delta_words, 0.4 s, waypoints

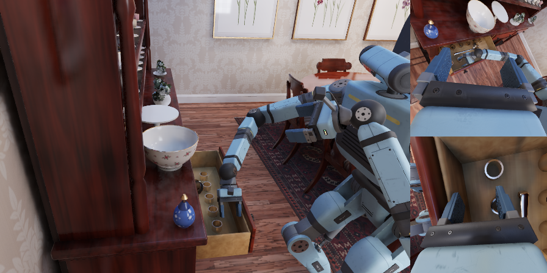R 138 827 919, 7 79 -61, -99 -3 -16, 60. L 267 322 730, -74 39 55, 43 -36 83, 94. Camera 931, 2 46 89, 100 -4 0

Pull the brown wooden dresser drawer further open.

R right 19 away 3 tipaway 0 open 1 L right 1
